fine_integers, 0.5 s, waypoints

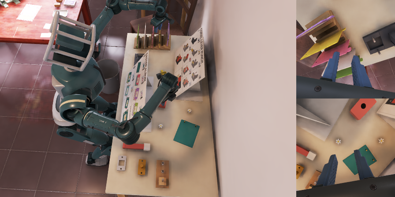R 490 -157 254, 0 9 -100, 77 63 5, 35. L 499 411 234, -4 16 -99, -75 -66 -7, 26. Base. Camera 335 -819 1354, 5 53 -85, 100 -7 2
49027,-15708,25440,-13267,-27981,-1254,3453,49862,41102,23395,-27452,12394,1554,2574,0,0,0

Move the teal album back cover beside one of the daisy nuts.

58386,-17701,15052,-20703,-22492,-1838,3454,48629,48525,19925,-22225,19208,2965,2574,-4,-3,0
